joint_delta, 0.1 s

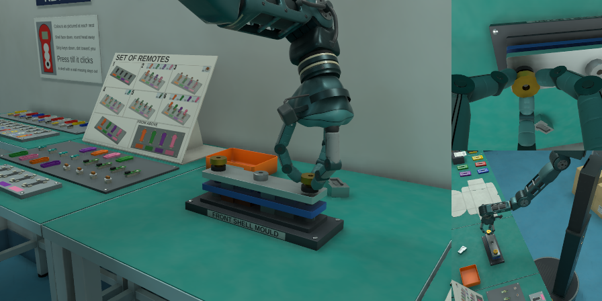R joints -38 32 50 -29 -97 -65, 455 247 99, -4 13 -99, -22 97 13, 23, tips 0 -21 151, 17 10 151, -17 10 151. Torso joints 845. Base. Camera 246 -392 313, 11 96 -25, 99 -11 0

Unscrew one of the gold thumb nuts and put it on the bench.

R496448595466605259485t500530481i465478470m536478470 B500500500
